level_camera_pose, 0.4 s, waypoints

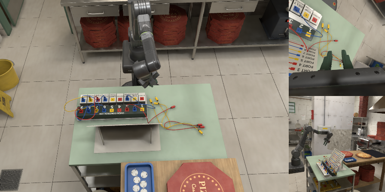R 40 1185 938, 30 90 32, 73 -43 52, 25. Base. Camera 1536, -1 81 58, 100 1 0
R510796484530590532573457552025 B500500500

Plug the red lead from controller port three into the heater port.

R530816489538580546591458498025
